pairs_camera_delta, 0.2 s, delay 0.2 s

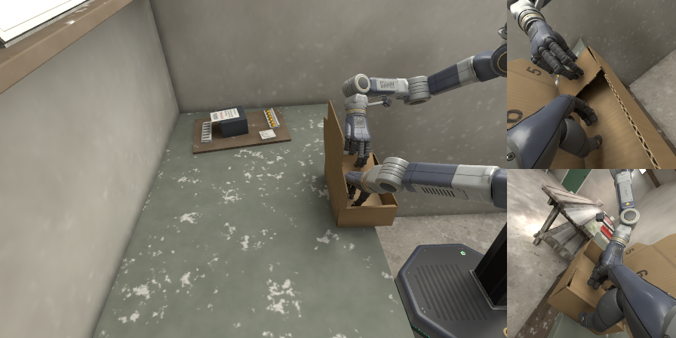R 340 -34 1016, -4 87 50, -3 50 -87, 51, tips 15 14 124, 24 80 125, 6 79 125, -10 40 65, -21 39 59. L 302 97 949, -16 75 64, 10 66 -75, 25, tips 15 -27 124, 24 -67 125, 6 -66 125, -10 -40 67, -22 -39 59. Base. Camera 1575, -9 -76 -64

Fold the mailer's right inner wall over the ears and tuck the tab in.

R: position x=-2 y=+2 z=+3 rotation rx=+1.9 ry=-0.5 rz=+0.4 grip=-7 thumb thumb_x=+0 thumb_y=+5 thumb_z=+0 index index_x=+0 index_y=-4 index_z=+0 middle middle_x=+0 middle_y=-5 middle_z=+0 ring ring_x=+0 ring_y=+0 ring_z=+0 little little_x=+0 little_y=+0 little_z=+0 | L: position x=+1 y=+7 z=+6 rotation rx=-1.0 ry=+0.2 rz=+0.0 grip=+8 thumb thumb_x=-1 thumb_y=+0 thumb_z=+0 index index_x=+2 index_y=-16 index_z=+3 middle middle_x=+0 middle_y=+0 middle_z=+0 ring ring_x=+0 ring_y=+0 ring_z=+0 little little_x=+0 little_y=+0 little_z=+0 | base forward=+0 left=+0 turn_left=+0.0
